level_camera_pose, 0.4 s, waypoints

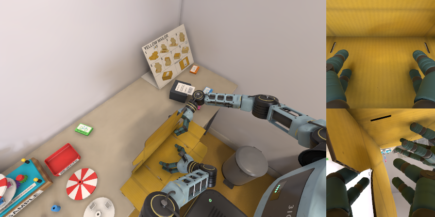R 74 728 405, -63 35 -69, 68 -17 -71, 37, tips 18 -25 131, 19 28 131, -19 28 131, -19 -28 131. L 62 786 279, -62 57 54, 66 0 75, 103, tips 19 60 131, 19 -60 131, -19 -61 131, -19 61 131. Base. Camera 1595, 2 80 60, 100 -3 0
R519682351437535431568483429037t500500500i500500500m500500500r500500500 L515697320438557554566500575103t500500500i500500500m500500500r500500500 B500500500

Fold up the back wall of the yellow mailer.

R518688363440553440557475422040t501497500 L515699320439557554566500575104m500504501
